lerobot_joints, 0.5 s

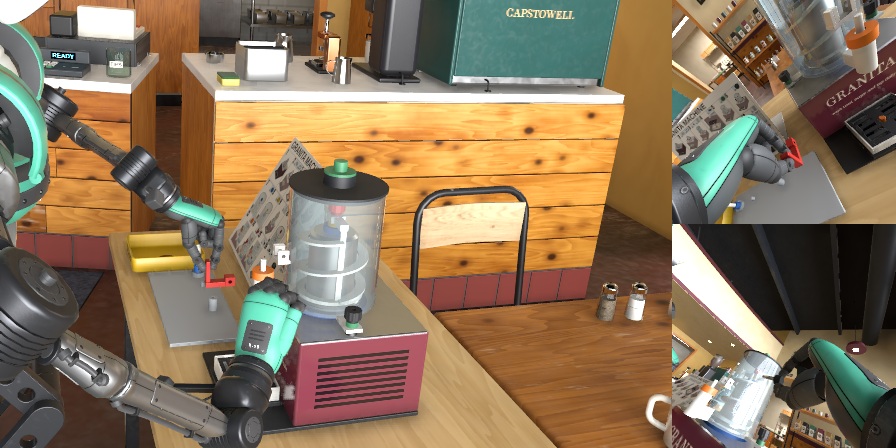R joints 32 76 -73 97 -139 -74 -156, 414 -231 273, 55 83 -14, 8 11 99, 2, tips 15 36 124, 16 60 125, 7 45 62, -10 43 56, -22 42 51. L joints 35 61 -65 136 10 -75 77, 388 147 160, 13 -2 -99, -99 -1 -13, 0, tips 15 -37 124, 16 -55 126, 7 -46 63, -10 -42 56, -22 -42 51. Torso joints 333. Base. Camera 117 -1238 790, 32 88 -36, 95 -32 8
{"right_j1.pos": 32.2, "right_j2.pos": 75.8, "right_j3.pos": -73.4, "right_j4.pos": 96.7, "right_j5.pos": -138.6, "right_j6.pos": -74.0, "right_j7.pos": -156.4, "right_grip.pos": 2, "right_thumb_x.pos": 15.2, "right_thumb_y.pos": 35.7, "right_thumb_z.pos": 123.9, "right_index_x.pos": 15.5, "right_index_y.pos": 60.5, "right_index_z.pos": 125.3, "right_middle_x.pos": 6.7, "right_middle_y.pos": 45.4, "right_middle_z.pos": 62.2, "right_ring_x.pos": -10.1, "right_ring_y.pos": 43.2, "right_ring_z.pos": 55.7, "right_little_x.pos": -21.9, "right_little_y.pos": 41.7, "right_little_z.pos": 50.7, "left_j1.pos": 34.8, "left_j2.pos": 60.9, "left_j3.pos": -65.3, "left_j4.pos": 136.1, "left_j5.pos": 9.8, "left_j6.pos": -74.5, "left_j7.pos": 76.7, "left_grip.pos": 0, "left_thumb_x.pos": 15.0, "left_thumb_y.pos": -37.3, "left_thumb_z.pos": 124.5, "left_index_x.pos": 16.1, "left_index_y.pos": -54.7, "left_index_z.pos": 125.9, "left_middle_x.pos": 6.7, "left_middle_y.pos": -45.5, "left_middle_z.pos": 62.8, "left_ring_x.pos": -9.9, "left_ring_y.pos": -42.2, "left_ring_z.pos": 56.1, "left_little_x.pos": -21.7, "left_little_y.pos": -41.7, "left_little_z.pos": 50.6, "t1.pos": 333.1, "forward.pos": 0.0, "left.pos": 0.0, "turn_left.pos": 0.0}

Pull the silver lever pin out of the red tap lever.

{"right_j1.pos": 32.3, "right_j2.pos": 75.8, "right_j3.pos": -73.4, "right_j4.pos": 96.8, "right_j5.pos": -138.6, "right_j6.pos": -73.9, "right_j7.pos": -156.4, "right_grip.pos": 0, "right_thumb_x.pos": 16.2, "right_thumb_y.pos": 47.3, "right_thumb_z.pos": 119.5, "right_index_x.pos": 17.7, "right_index_y.pos": 47.7, "right_index_z.pos": 120.8, "right_middle_x.pos": 6.6, "right_middle_y.pos": 45.5, "right_middle_z.pos": 62.2, "right_ring_x.pos": -10.2, "right_ring_y.pos": 43.5, "right_ring_z.pos": 55.5, "right_little_x.pos": -21.5, "right_little_y.pos": 41.7, "right_little_z.pos": 50.7, "left_j1.pos": 26.1, "left_j2.pos": 61.9, "left_j3.pos": -69.3, "left_j4.pos": 126.5, "left_j5.pos": -3.2, "left_j6.pos": -62.5, "left_j7.pos": 82.6, "left_grip.pos": 0, "left_thumb_x.pos": 16.8, "left_thumb_y.pos": -52.8, "left_thumb_z.pos": 118.9, "left_index_x.pos": 19.3, "left_index_y.pos": -39.9, "left_index_z.pos": 119.8, "left_middle_x.pos": 6.8, "left_middle_y.pos": -44.6, "left_middle_z.pos": 63.2, "left_ring_x.pos": -10.4, "left_ring_y.pos": -41.6, "left_ring_z.pos": 56.8, "left_little_x.pos": -21.2, "left_little_y.pos": -41.3, "left_little_z.pos": 51.4, "t1.pos": 332.9, "forward.pos": 0.0, "left.pos": 0.1, "turn_left.pos": 0.0}
